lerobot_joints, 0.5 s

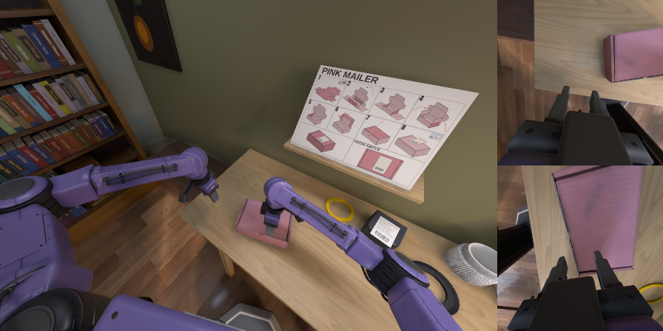R joints 52 16 112 94 -79 -127 29, 443 -1 131, -5 0 -100, 99 -11 -5, 53. L joints 91 66 80 116 -71 -88 53, 474 250 205, 13 -6 -99, -41 -91 0, 41. Torso joints 810. Base. Camera 129 19 768, 68 15 -71, 22 -98 0
{"right_j1.pos": 52.0, "right_j2.pos": 15.7, "right_j3.pos": 112.0, "right_j4.pos": 93.5, "right_j5.pos": -78.9, "right_j6.pos": -126.7, "right_j7.pos": 28.9, "right_grip.pos": 56, "left_j1.pos": 91.4, "left_j2.pos": 65.9, "left_j3.pos": 79.6, "left_j4.pos": 116.3, "left_j5.pos": -71.4, "left_j6.pos": -88.3, "left_j7.pos": 52.9, "left_grip.pos": 43, "t1.pos": 809.6, "forward.pos": 0.0, "left.pos": 0.0, "turn_left.pos": 0.0}

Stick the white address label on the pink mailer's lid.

{"right_j1.pos": 46.1, "right_j2.pos": 39.4, "right_j3.pos": 115.0, "right_j4.pos": 115.0, "right_j5.pos": -92.0, "right_j6.pos": -122.7, "right_j7.pos": 32.2, "right_grip.pos": 50, "left_j1.pos": 91.3, "left_j2.pos": 65.9, "left_j3.pos": 79.5, "left_j4.pos": 116.3, "left_j5.pos": -71.6, "left_j6.pos": -88.3, "left_j7.pos": 52.9, "left_grip.pos": 43, "t1.pos": 809.9, "forward.pos": -0.1, "left.pos": 0.0, "turn_left.pos": 0.0}
